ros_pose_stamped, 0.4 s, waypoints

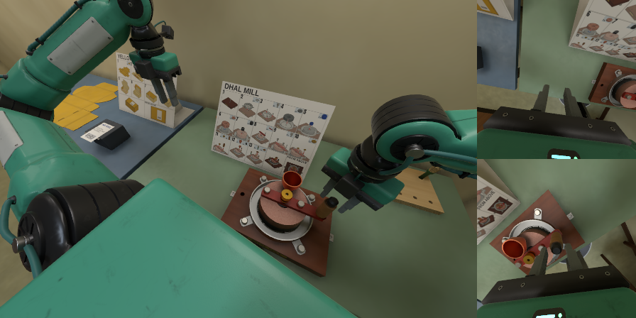R 382 -49 202, -1 0 -100, -33 -94 0, 37. L 367 460 300, 0 0 -100, 17 -99 0, 30. Base. Camera 118 45 548, 54 36 -76, 56 -83 0
right_pose: {position: {x: 0.3815, y: -0.0491, z: 0.2016}, orientation: {x: 0.986, y: -0.169, z: -0.006, w: 0.000}}
right_gripper: {position: 0.0366}
left_pose: {position: {x: 0.3670, y: 0.4603, z: 0.3004}, orientation: {x: 0.996, y: 0.086, z: 0.000, w: 0.002}}
left_gripper: {position: 0.0305}
base: {forward: 0.0000, left: 0.0000, turn_left: 0.000}

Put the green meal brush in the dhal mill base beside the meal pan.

right_pose: {position: {x: 0.3875, y: -0.0527, z: 0.2236}, orientation: {x: 0.985, y: -0.171, z: -0.006, w: 0.001}}
left_pose: {position: {x: 0.3945, y: 0.4674, z: 0.2888}, orientation: {x: 0.997, y: 0.075, z: 0.003, w: 0.001}}
base: {forward: -0.0001, left: 0.0001, turn_left: 0.000}
